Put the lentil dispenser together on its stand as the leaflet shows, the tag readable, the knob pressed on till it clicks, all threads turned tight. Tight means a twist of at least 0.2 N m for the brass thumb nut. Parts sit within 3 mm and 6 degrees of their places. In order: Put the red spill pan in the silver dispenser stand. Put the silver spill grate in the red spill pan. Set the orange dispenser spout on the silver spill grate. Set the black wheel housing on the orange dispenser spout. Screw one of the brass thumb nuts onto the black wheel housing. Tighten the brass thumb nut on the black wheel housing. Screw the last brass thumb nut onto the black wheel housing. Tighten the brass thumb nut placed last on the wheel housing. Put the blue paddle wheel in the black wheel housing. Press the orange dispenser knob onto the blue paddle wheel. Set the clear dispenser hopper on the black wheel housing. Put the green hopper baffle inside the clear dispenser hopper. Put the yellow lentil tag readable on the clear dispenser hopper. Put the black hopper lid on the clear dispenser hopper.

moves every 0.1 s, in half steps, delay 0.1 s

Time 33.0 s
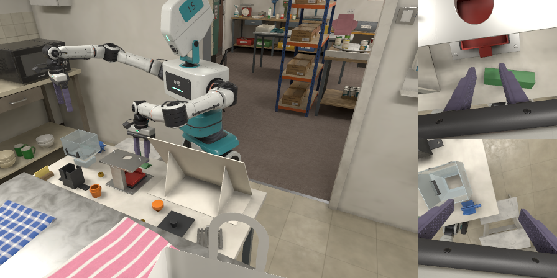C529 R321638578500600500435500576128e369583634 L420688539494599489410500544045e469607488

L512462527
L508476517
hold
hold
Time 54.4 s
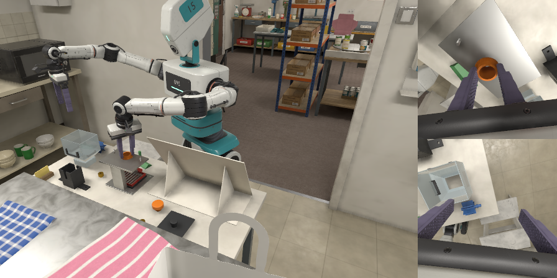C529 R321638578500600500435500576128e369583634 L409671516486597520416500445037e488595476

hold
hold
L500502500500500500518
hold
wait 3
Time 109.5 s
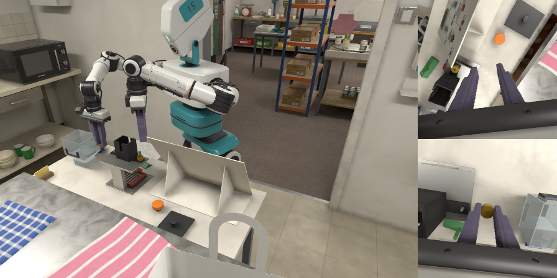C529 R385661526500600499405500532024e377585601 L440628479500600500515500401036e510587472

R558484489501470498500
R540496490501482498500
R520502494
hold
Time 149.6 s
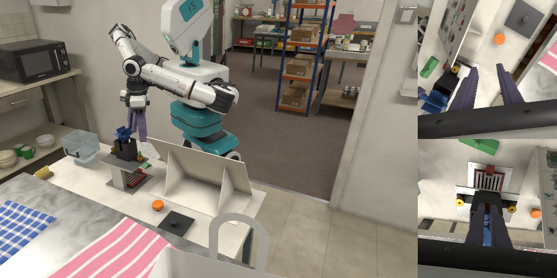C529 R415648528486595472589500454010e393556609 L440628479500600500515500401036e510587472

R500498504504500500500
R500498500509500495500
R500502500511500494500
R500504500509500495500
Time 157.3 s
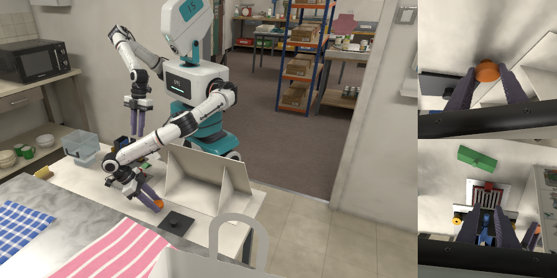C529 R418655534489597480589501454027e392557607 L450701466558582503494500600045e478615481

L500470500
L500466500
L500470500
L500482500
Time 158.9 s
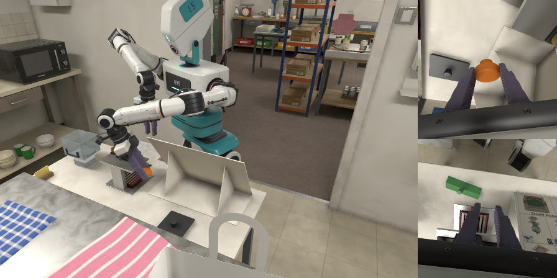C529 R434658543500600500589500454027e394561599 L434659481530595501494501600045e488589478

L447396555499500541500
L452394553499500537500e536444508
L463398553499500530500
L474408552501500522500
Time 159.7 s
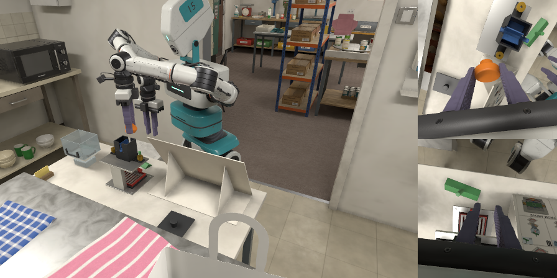C529 R434658543500600500589500454027e394561599 L423628498500600500494500600045e496573481

hold
hold
B500500503
B501500511
B502500523
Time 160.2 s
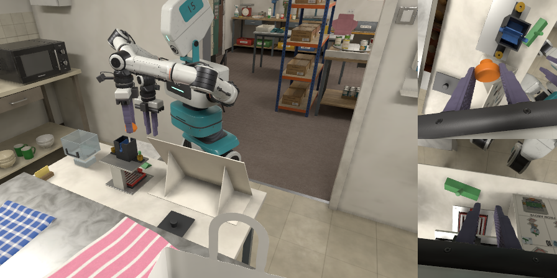C529 R434658542500600500589500455027e394561598 L424628497500600500493500600045e497573482

R501500498 B503500536
B504500547
L503500499 B505500556
L503500499 B506500563
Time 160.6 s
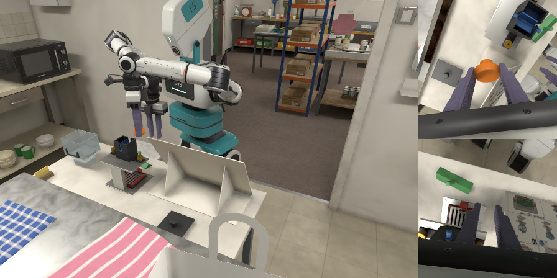C529 R441658534500600500595500468027e394561584 L438628488500600500480500598045e512573482

B506501569
R503500499 B506501573
R503500499 B506501576
B506500575
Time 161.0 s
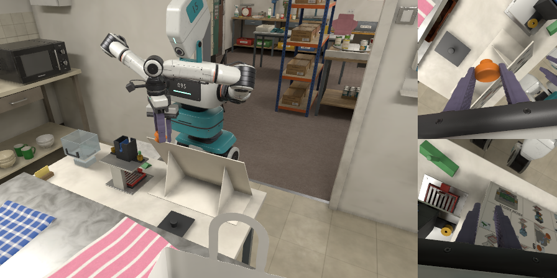C529 R456658522500600500599500490027e398561560 L462628476500600500458500591045e536573488

L500500500 B506500573
B506500568
B506500562
B505500553
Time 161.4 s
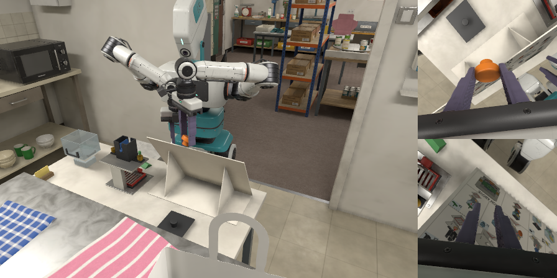C529 R471658515500600500599500511027e407561540 L487628471500600500440500580045e556573498

B504500544
B503501533
R497500501 B502500521
L498500499 B500500510
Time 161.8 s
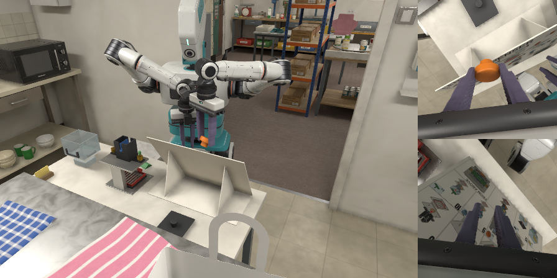C529 R479658512500600500598500521027e412561530 L500628470500600500432499573045e566573504

L496498500 B496500511
B490500526
L504500502 B483499543
R504500502 B479499552
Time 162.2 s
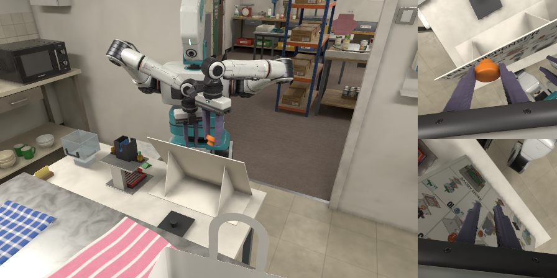C529 R485658515500600500596500529027e417561529 L509628475500600501427500568045e572573514

B480499550
B485500539
B493500521
B497500500
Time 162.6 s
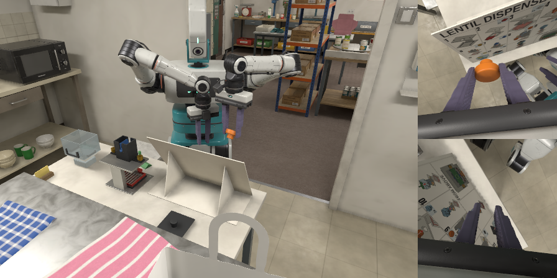C529 R495658523500600500592500540027e427561528 L524628486499600500419500559045e582573532

L497500497 B494500482
B488500467
R497498503 L497498503 B482500454
B477501443
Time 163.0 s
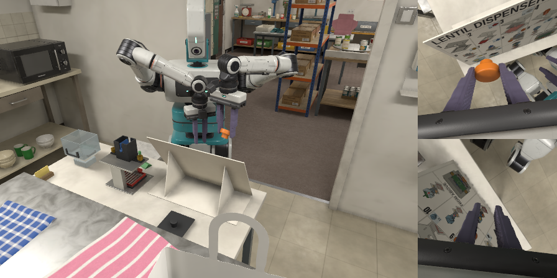C529 R488658527500600500595500531027e420561538 L513628488500600500425499566045e575573528

L497500501 B473502435
B472502431
L499498502 B472502430
B473502432
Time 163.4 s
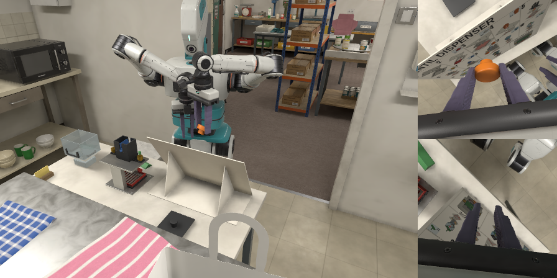C529 R473658541500600500599500511027e409561566 L489628497500600500440500580045e558573524

R500500500 B475501437
B478501446
B483501457
B489501471
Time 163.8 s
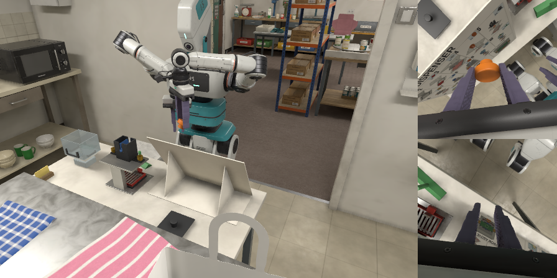C529 R463658554500600500600500494027e404561589 L472628509500600500455500589045e544573523

L503502497 B495500486
R501500498
hold
hold
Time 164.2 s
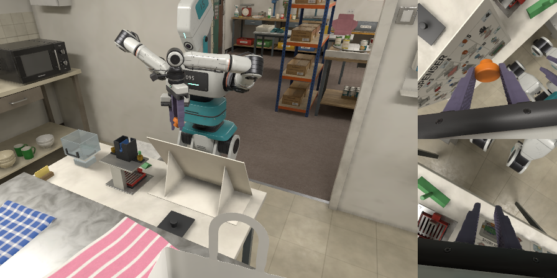C529 R462658556500600500600500491027e404561593 L470628510500600500457500590045e543573522

hold
R482498501
R461496500
R432496500
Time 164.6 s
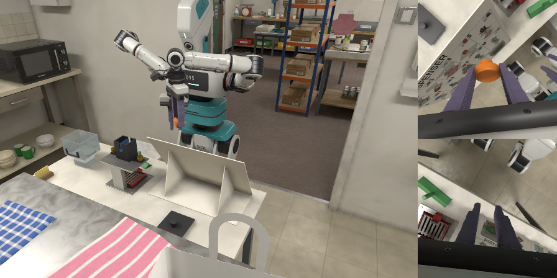C529 R458658556500600500600500492027e401561594 L470628510500600500457500590045e543573522

R408500500 L497502501
R390502501 L490512507497496503500
R384502500 L478526514492490507500
R382500499 L457540527486480516500
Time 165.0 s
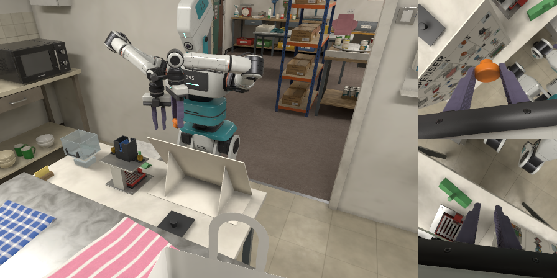C529 R435658556501600500600499491027e385565605 L467631511497600497454501589045e543573522

R382498499e444518560 L441548537480472526500
R386498499e454516558 L432552544475464537500
R393498500499500502500 L430552547473458545500
R398500498 L428546547475458550500
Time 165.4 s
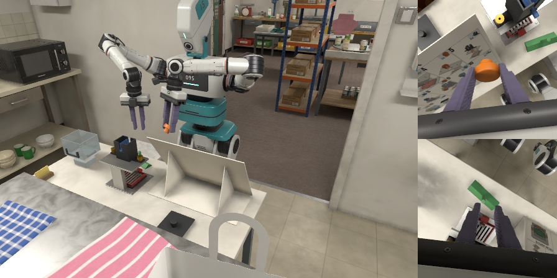C529 R410657556501600500600499492027e373570619 L453643521476594476431501573045e543572523

R402500497 L427540546479460552500e458496501
R406500499e468538532 L425536540482462553500e432524491
R409502498 L416540535484464559500e405548488
R413504498 L409542531487466562500
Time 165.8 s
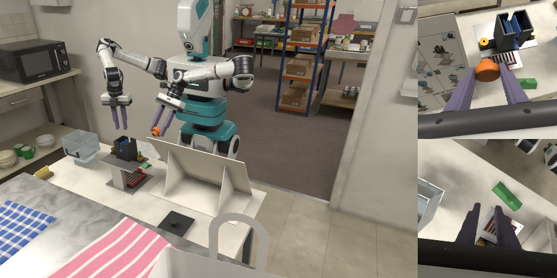C529 R389658556501600500600499492027e366577626 L437652529452574453417479551045e528577522

R432502500 L412542528490472555500
R453502501 L424538523493480545500
R477500498 L443530514494488532500e430558514
L464520506497492521500
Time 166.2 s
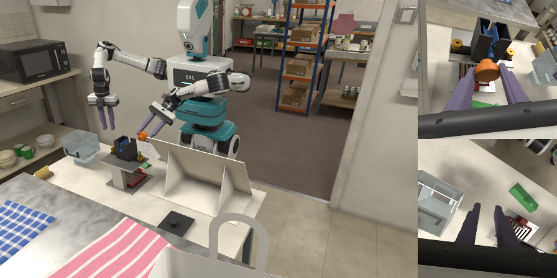C529 R378658556500600500600500492027e364580629 L419660535438551440422452540045e507592524

L482510501
hold
hold
hold
L501500498
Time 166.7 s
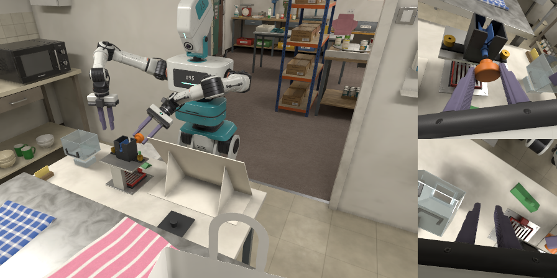C529 R378658556500600500600500492027e364580629 L418661535438550440423450539045e504594525

hold
R501500498 L502500496
hold
hold
hold
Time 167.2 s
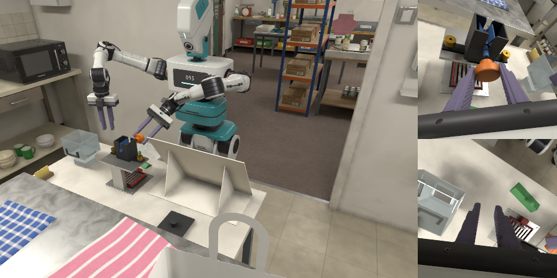C529 R378658556500600500600500492027e364580629 L418661535438550440423450539045e505594525

L495500491
L492500483
L492500483500502500500
L494500489
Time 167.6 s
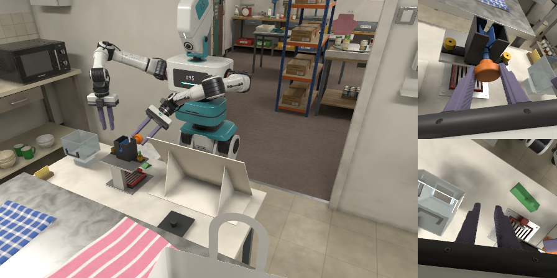C529 R378658556500600500600500492027e364580629 L417661532437550440423450539045e506594524

L494500489
L492500488
L494500484
L492500483e502492501
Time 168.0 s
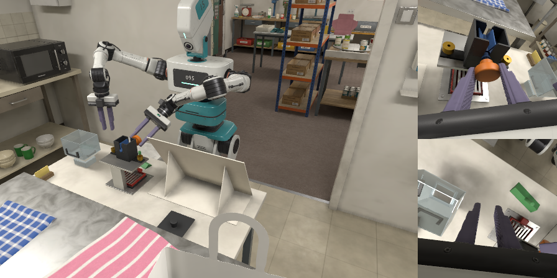C529 R378658556500600500600500492027e364580629 L415661529437550440423450540045e507595523

L491500481e502494501
L489500480
L486500472
L485500465
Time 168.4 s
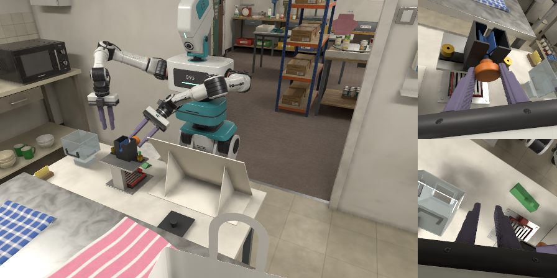C529 R379658556500600500600500492027e364580629 L415661528437551441423450540045e508594523

L485500465
hold
L490500474
L494500484
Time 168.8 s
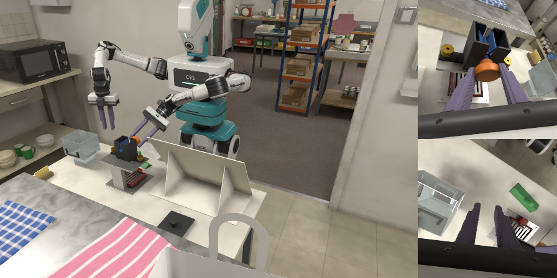C529 R379658556500600500600500492027e364580629 L415661528437551442423450540045e508594523

L497500492
L502500501
L504500506e491498505
L507500510
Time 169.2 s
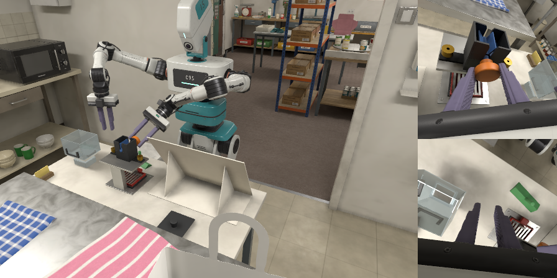C529 R378658556500600500600500492027e364580629 L415661529437550441423450540045e507594523

L506500507
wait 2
L503500503
L501502498500500500520
hold
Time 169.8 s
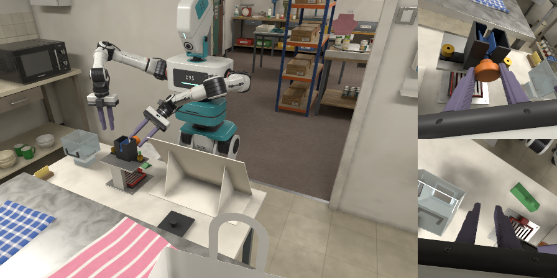C529 R378658556500600500600500492027e364580629 L415661529437549440423450540045e507594523

L501500498
L500500500503498499500
L501498503
L507494510500500500500
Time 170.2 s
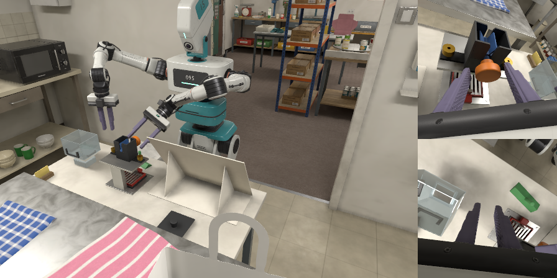C529 R378658556500600500600500492027e364580629 L415661529437550440423450539065e507594523

L516488518
L526482529
L532478536e500480504
L528480530
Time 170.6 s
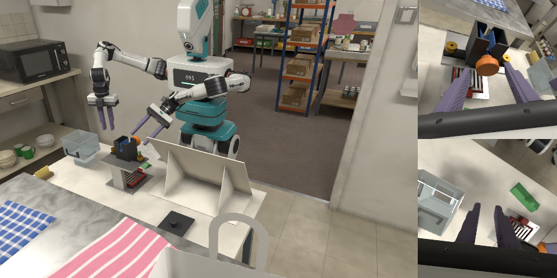C529 R378658556500600500600500492027e364580629 L420658534437550440423450539065e508592524

L521486522
hold
L503498503
L500500500
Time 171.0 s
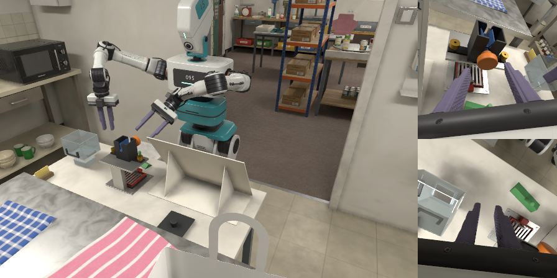C529 R378658556500600500600500492027e364580629 L423656537437550440423450539065e508590524

hold
hold
hold
L499500502
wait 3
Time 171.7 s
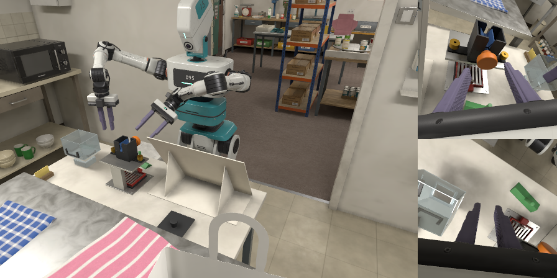C529 R378658556500600500600500492027e364580629 L423656538437550440423450539065e507590524

R489488500501514503540 L509488500504500495500
R477476498500532504540e499500502 L522474499509500489500
R461472498501556507540e499504497 L546464496518500480500
R449476497502576510540e506494492 L563458496528498471500
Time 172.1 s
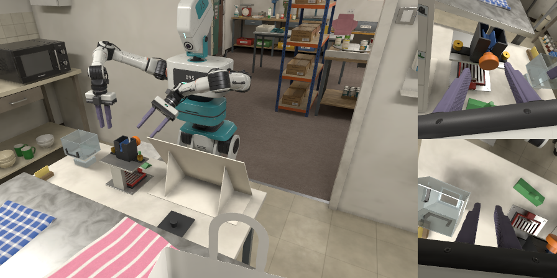C529 R373654556497600501595503468033e364580629 L428651537442559444419454536065e515585522

R449482492500580511540 L578454498540498461500e596464486
R452488489500580511540e505500485 L589452503546500453500e590474490
R452496489499582513540e503506479 L599450505550500448500
R450504488495586515539 L605446506553500445500
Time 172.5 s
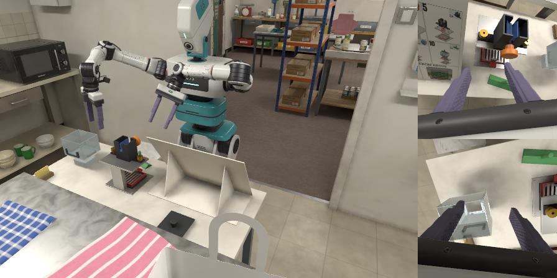C529 R362651554491599505557509419108e366579625 L447640537468589468406475523065e534578521

R449510488493588516500e503506479 L600446506550500452500
R448516489493588516500e500516476 L590452506540500461500
R447524491492586518500 L569464503527500470500
R450532490490584517500 L548474502515500481500
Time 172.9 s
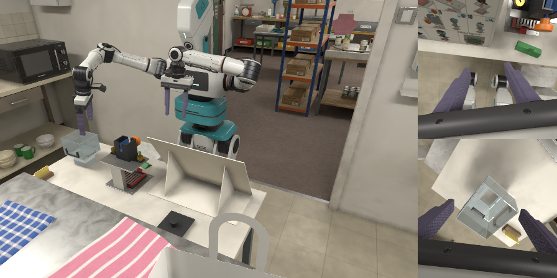C529 R351655551482598509493508401128e366581620 L466630538496600497402497519065e540577521

R459534493489566515500e496526485 L527486499507500490500
R470530498493544510500e494528495
R482518501496522505500
R494506499498508504500 L500500500500500500500
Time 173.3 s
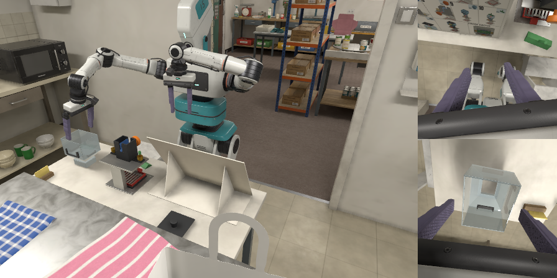C529 R344661551479597511457501410128e366586618 L470628538500600500402500519065e541577521

hold
hold
R499518502498498499500
R497534503
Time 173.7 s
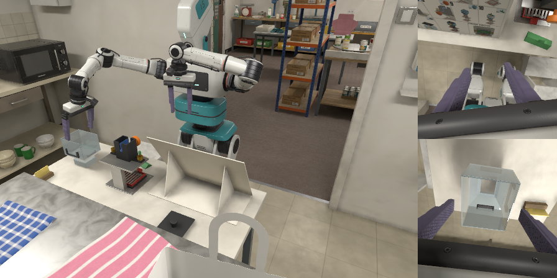C529 R344662551478597510457499410128e365586618 L470628538500600500402500519065e541577521

R493544506501498498500
R492544503
R492538503
R494528504
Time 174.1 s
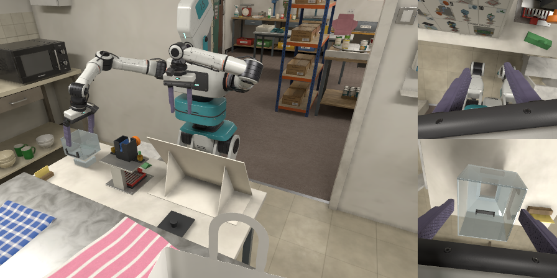C529 R342671551479597510458500409128e364590618 L470628538500600500402500519065e541577521

R497514503
R500504500
hold
R500500500500500500460
R500500500500500500460
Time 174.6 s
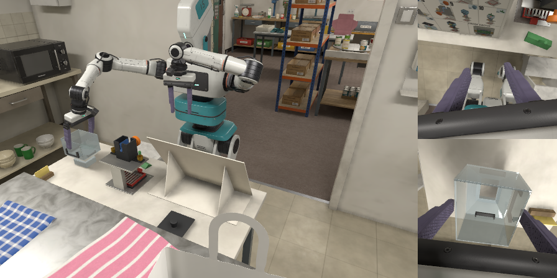C529 R342673552479597510458500409128e364591618 L470628538500600500402500519065e541577521

R500500500500500500460
R500500500500500500460
R500500500500500500490
R500500500500500500490
R500496500500500500490
R500484500
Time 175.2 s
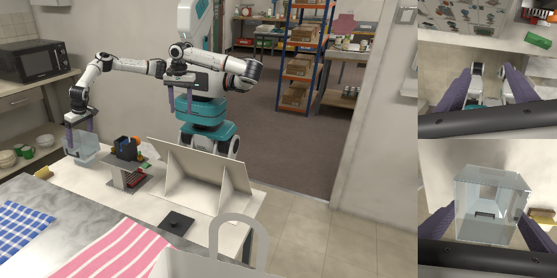C529 R342673552479597510458500409109e364591618 L470628538500600500402500519065e541577521

R500470500
R500464500
R500466500
R500478500
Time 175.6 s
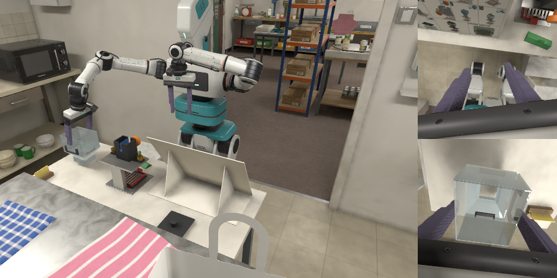C529 R342668552479597510458500409109e364589619 L470628538500600500402500519065e541577521

hold
hold
hold
R509484495499490502500
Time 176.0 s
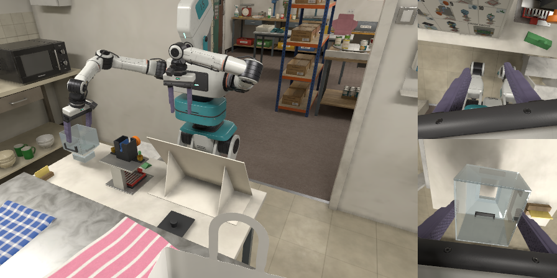C529 R342666552479597510457500409109e364588619 L470628538500600500402500519065e541577521

R518464489500476500500
R531440479500456500500 L502500501
R544426471500438500500
R550422468500424500500e508468512
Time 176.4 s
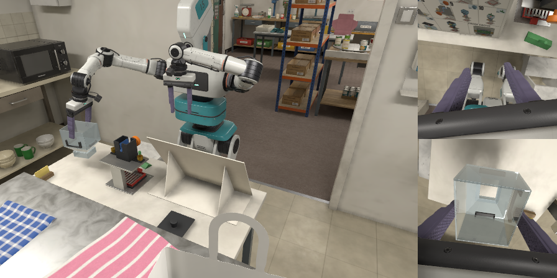C529 R348654547476597503488500401109e365584621 L470628538500600500402500519065e541577521

R553424465500416500500e508470512
R551428464500412500500e506476511
R549432465501410498500e506482507
R547434464499410497500
